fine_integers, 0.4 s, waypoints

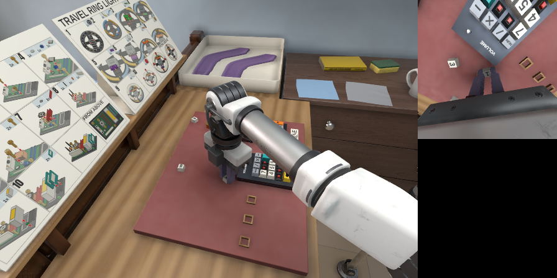R 699 84 905, 0 0 -100, -83 55 0, 15. Camera 606 467 1387, 25 -70 -67, -96 -28 -6
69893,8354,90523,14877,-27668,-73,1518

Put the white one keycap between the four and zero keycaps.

68560,8153,93129,13023,-28571,-85,23
